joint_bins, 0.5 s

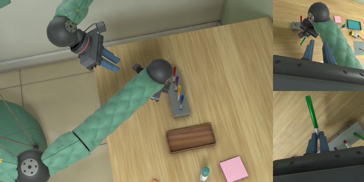R joints 81 -14 -84 61 -95 91 -118, 741 407 54, -11 5 -99, -20 98 7, 9. L joints 93 66 -72 137 60 -101 -84, 645 324 321, 65 23 -72, 48 -86 16, 24. Torso joints 565. Camera 1092 -205 1576, -25 35 -90, 86 51 -4

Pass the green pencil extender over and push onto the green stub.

119 140 161 121 177 154 106 0 102 130 106 132 89 147 142 55 127
